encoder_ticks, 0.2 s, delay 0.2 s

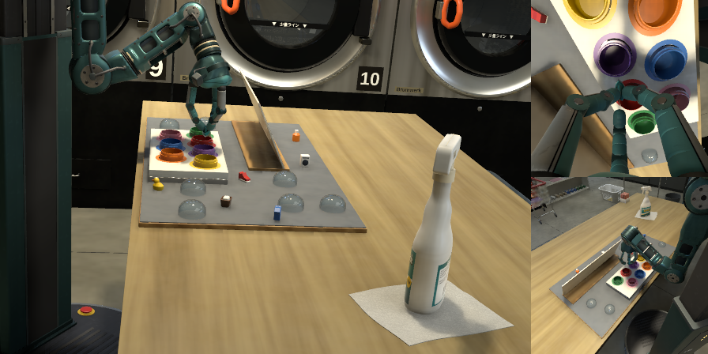R joints -45 -6 132 -36 -103 -133, 312 142 104, -1 0 -100, -95 31 1, 18, tips 0 -8 153, 11 7 154, -26 15 152. Torso joints 696. Base. Camera 1205 -1396 560, -41 86 -31, 89 45 8
1542,1984,3551,1644,877,538,18,0,-8,153,11,7,154,-26,15,152,696,0,0,2048

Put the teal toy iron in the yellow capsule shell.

1780,1986,3537,1720,962,427,15,0,-8,152,10,6,153,-26,16,152,696,0,0,2048
